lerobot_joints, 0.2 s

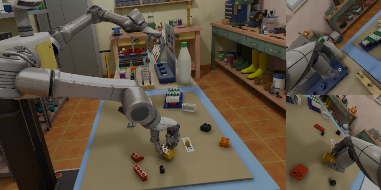R joints 62 88 -77 94 115 -37 -29, 634 -503 50, 1 0 -100, 80 60 0, 25, tips 15 30 134, 24 71 135, 7 71 135, -11 43 65. L joints 96 77 -92 114 74 -53 55, 684 271 229, 0 0 -100, -98 21 0, 44, tips 14 -21 134, 26 -81 135, 7 -81 135, -11 -44 71. Torso joints 677. Base. Camera 575 -1170 520, 0 93 -37, 99 -4 -9
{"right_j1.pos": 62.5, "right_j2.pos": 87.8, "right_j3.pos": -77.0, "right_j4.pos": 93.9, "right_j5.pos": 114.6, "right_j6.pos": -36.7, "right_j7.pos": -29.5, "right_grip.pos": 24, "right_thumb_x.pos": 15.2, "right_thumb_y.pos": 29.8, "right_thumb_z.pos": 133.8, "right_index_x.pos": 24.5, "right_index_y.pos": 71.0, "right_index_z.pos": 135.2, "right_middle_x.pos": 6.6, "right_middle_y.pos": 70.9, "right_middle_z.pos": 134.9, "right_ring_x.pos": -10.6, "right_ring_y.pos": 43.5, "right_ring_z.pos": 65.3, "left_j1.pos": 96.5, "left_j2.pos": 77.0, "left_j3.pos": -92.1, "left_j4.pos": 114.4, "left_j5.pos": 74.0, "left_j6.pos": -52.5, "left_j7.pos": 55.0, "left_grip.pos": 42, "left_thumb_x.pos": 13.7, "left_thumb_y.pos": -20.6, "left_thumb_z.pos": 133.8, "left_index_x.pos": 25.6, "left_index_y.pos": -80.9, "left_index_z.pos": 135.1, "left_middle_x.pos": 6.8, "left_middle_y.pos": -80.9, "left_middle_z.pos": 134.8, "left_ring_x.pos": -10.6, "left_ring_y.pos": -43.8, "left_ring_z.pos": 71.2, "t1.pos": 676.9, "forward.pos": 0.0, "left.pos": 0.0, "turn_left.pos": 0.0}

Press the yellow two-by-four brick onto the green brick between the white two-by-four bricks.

{"right_j1.pos": 64.5, "right_j2.pos": 86.3, "right_j3.pos": -76.5, "right_j4.pos": 96.5, "right_j5.pos": 112.1, "right_j6.pos": -38.2, "right_j7.pos": -26.8, "right_grip.pos": 10, "right_thumb_x.pos": 20.0, "right_thumb_y.pos": 70.5, "right_thumb_z.pos": 115.0, "right_index_x.pos": 22.1, "right_index_y.pos": 48.0, "right_index_z.pos": 126.2, "right_middle_x.pos": 5.6, "right_middle_y.pos": 49.0, "right_middle_z.pos": 125.0, "right_ring_x.pos": -10.6, "right_ring_y.pos": 44.0, "right_ring_z.pos": 63.2, "left_j1.pos": 96.5, "left_j2.pos": 76.9, "left_j3.pos": -92.1, "left_j4.pos": 114.3, "left_j5.pos": 74.1, "left_j6.pos": -52.5, "left_j7.pos": 55.0, "left_grip.pos": 42, "left_thumb_x.pos": 13.4, "left_thumb_y.pos": -20.0, "left_thumb_z.pos": 133.8, "left_index_x.pos": 25.8, "left_index_y.pos": -81.5, "left_index_z.pos": 135.2, "left_middle_x.pos": 6.8, "left_middle_y.pos": -80.8, "left_middle_z.pos": 134.8, "left_ring_x.pos": -10.7, "left_ring_y.pos": -44.1, "left_ring_z.pos": 70.5, "t1.pos": 676.8, "forward.pos": -0.2, "left.pos": -0.1, "turn_left.pos": 0.0}
